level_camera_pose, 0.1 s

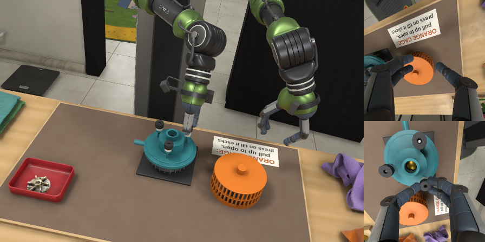R 90 601 679, 2 99 10, 20 -11 97, 12, tips 0 -15 145, 12 14 146, -12 14 146. L 313 572 646, -12 99 7, 84 14 -53, 45, tips 0 32 145, 12 -30 146, -12 -30 146. Base. Camera 740, 8 65 75, 99 -12 0
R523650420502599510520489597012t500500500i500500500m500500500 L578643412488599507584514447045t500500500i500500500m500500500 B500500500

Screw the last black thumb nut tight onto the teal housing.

R523652420502599510521490597000t500507498i500494498m500494498 L576644410483598500598517497045
